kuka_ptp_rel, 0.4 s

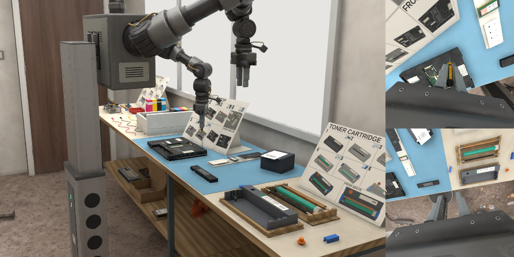R joints 128 40 -123 123 -69 20 -12, 449 -290 1242, 0 0 -100, -1 -100 0, 30. L joints 82 21 -114 79 -62 -2 -71, 555 204 958, 0 0 -100, -65 -76 0, 14. Torso joints 930. Base. Camera -498 -1609 1457, 47 85 -24, 88 -48 0

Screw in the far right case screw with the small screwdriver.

R: PTP_REL {A1 -0.02, A2 -0.05, A3 0.01, A4 -0.04, A5 0.00, A6 0.01, A7 0.01}
L: PTP_REL {A1 -4.87, A2 1.10, A3 10.27, A4 -1.93, A5 -6.83, A6 -5.15, A7 45.20}
L: GRIP(0.0)
